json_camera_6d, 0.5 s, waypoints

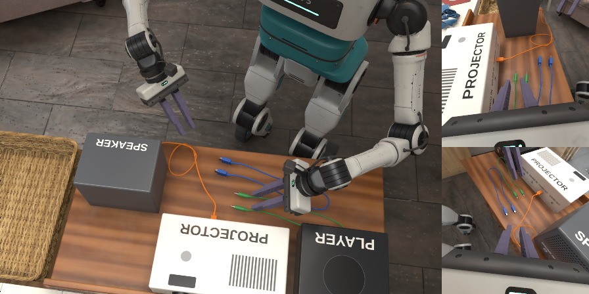R -97 -55 1295, 40 76 51, -75 59 -29, 23. L 98 143 1247, -63 32 71, 5 -89 44, 27. Base. Camera 1258, -1 -44 -90
{"right": {"position": [-0.097, -0.055, 1.295], "rotation": [0.526, 0.270, -0.806, -0.752, 0.590, -0.294], "gripper": 0.023}, "left": {"position": [0.098, 0.143, 1.247], "rotation": [-0.776, -0.316, -0.546, 0.053, -0.895, 0.443], "gripper": 0.027}, "base": [0.000, 0.000, 0.000]}

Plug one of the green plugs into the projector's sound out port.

{"right": {"position": [-0.076, -0.058, 1.290], "rotation": [0.592, 0.228, -0.773, -0.672, 0.669, -0.317], "gripper": 0.023}, "left": {"position": [0.091, 0.149, 1.264], "rotation": [-0.772, -0.274, -0.573, -0.011, -0.896, 0.444], "gripper": 0.027}, "base": [0.000, 0.000, 0.000]}
